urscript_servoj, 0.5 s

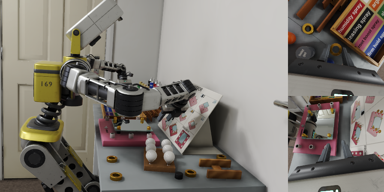R joints 78 57 -75 94 -56 79 -70, 432 -167 120, -18 66 -73, 97 26 0, 35. L joints 104 86 -115 56 -54 85 -99, 369 590 59, 20 -43 -88, -90 -43 0, 37. Torso joints 311. Base. Camera 95 -1303 430, 20 96 -18, 98 -19 8
servoj([1.3589, 0.9864, -1.3169, 1.6483, -0.9813, 1.3826, -1.2292]) # right
rq_move(174) # right
servoj([1.8094, 1.4941, -2.0114, 0.9747, -0.9471, 1.4774, -1.7248]) # left
rq_move(169) # left
set_torso([0.311])
set_base([0.000, 0.000, 0.0000])

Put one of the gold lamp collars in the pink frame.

servoj([1.8979, 1.6205, -1.8813, 1.3728, -1.0962, 1.6326, -1.6459]) # left
rq_move(180) # left
set_base([0.000, 0.000, 0.0003])
